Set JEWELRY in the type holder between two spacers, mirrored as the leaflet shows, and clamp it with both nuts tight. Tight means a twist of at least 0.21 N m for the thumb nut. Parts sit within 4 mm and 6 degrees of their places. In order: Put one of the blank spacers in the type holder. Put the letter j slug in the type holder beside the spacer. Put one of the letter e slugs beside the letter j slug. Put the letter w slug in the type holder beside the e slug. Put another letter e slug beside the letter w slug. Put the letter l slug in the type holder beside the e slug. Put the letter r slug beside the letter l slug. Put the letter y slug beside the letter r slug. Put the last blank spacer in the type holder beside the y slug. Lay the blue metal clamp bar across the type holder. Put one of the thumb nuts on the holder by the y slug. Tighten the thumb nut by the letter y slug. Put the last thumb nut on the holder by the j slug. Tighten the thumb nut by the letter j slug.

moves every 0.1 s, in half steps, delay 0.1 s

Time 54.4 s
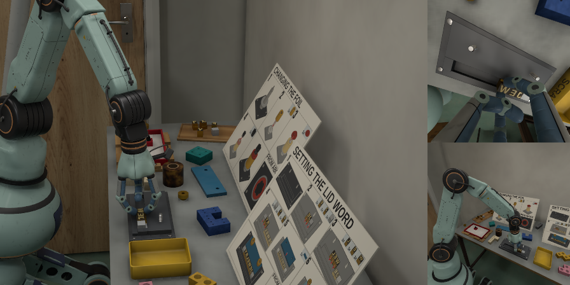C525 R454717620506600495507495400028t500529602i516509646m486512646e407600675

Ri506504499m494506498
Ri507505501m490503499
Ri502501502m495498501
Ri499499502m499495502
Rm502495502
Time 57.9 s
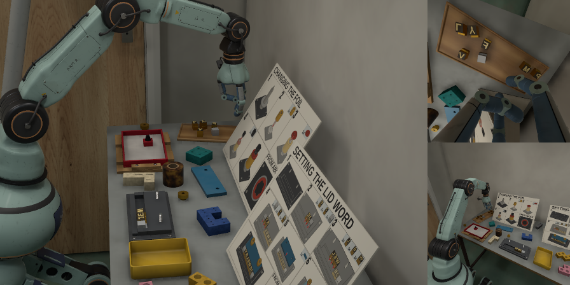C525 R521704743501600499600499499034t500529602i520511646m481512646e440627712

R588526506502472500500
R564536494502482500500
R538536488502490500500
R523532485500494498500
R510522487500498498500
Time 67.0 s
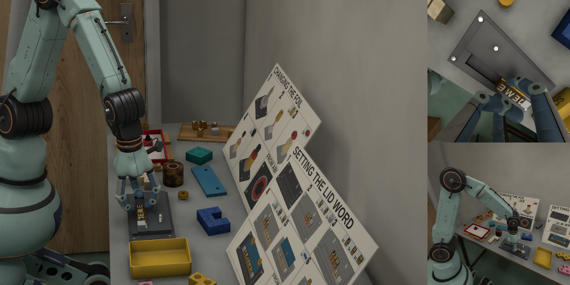C525 R453716623509600500534497406035t500529602i520512648m478511646e405599676

R500500500m502500500
hold
hold
hold
R502476500m501501500
R507454507498494500500
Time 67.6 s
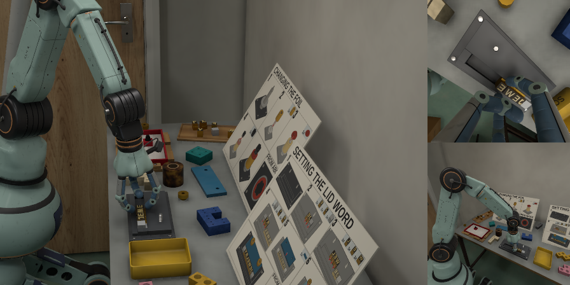C525 R454714623509600500534497406034t500528602i520511647m480511646e404599677

R531448531496468501500
R560454558496440501500
R579470575494424501500
R590486585492412499500
R589494591494406499500
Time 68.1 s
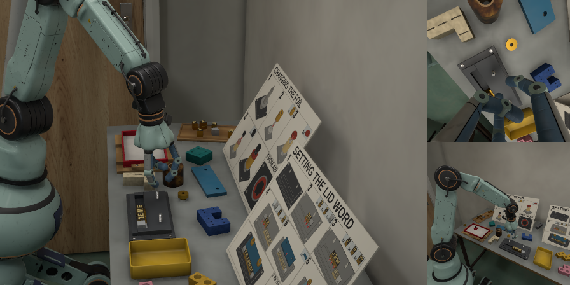C525 R470704639509600499579493440034t500529602i520511647m480512646e403598683

R583496592494406499500
R572496596492402499500
R557498600494400499500
R543500600494400501500
R531500598494402501500
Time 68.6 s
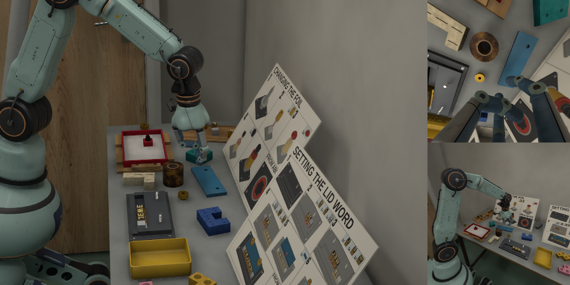C525 R488703666508600499596493528034t500529602i520511647m480512646e409600686

R519500598494402501500
R510502601494402501500
R504502602496402501500
R500502599496402501500
R499504597496402501500
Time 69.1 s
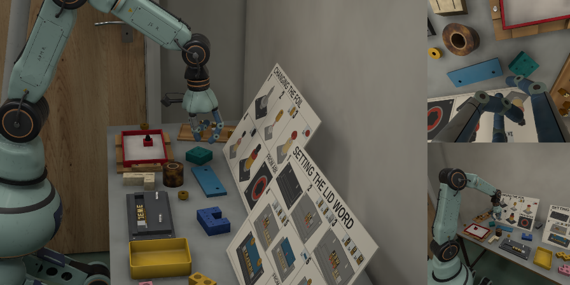C525 R491703693506600499533499594034t500529602i520511647m480512646e410601691

R497504597498404502500
R494502600497402504500
R492502598495402503500
R494504600498402502500
R492504600500402502500
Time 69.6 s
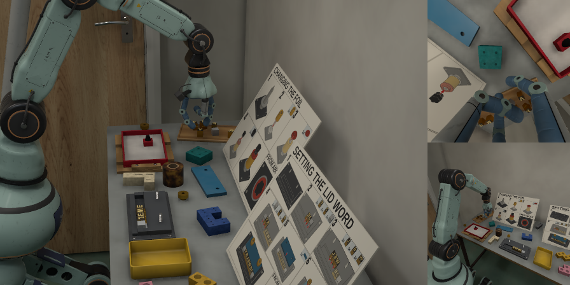C525 R490704724503600499436503576034t500528602i520511647m480512646e414603698

R491502598500402502500
R491504598499404504500
R491504596499406504500
R492508588500414502500
R493518572502428500500
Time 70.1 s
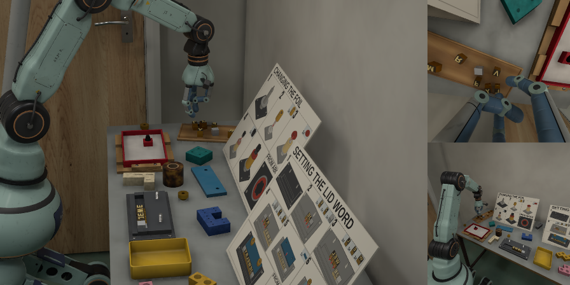C525 R488705747501600499400501506034t500529602i520511647m480512646e419608707

R494528552502446500500
R497530532502468500500
R497530516502486500500
R499524504502496500500
R500516500
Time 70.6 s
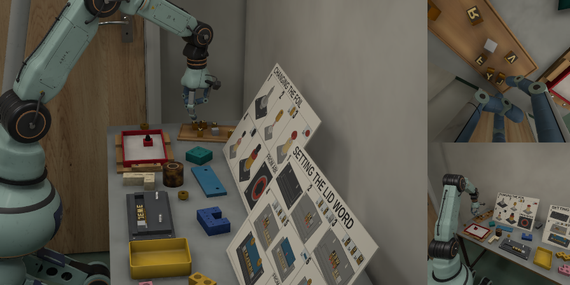C525 R487713756500600500402500478034t500529602i520511647m480512646e423611712

R500508500500500500500
R500502500
hold
hold
R504508503500502500500
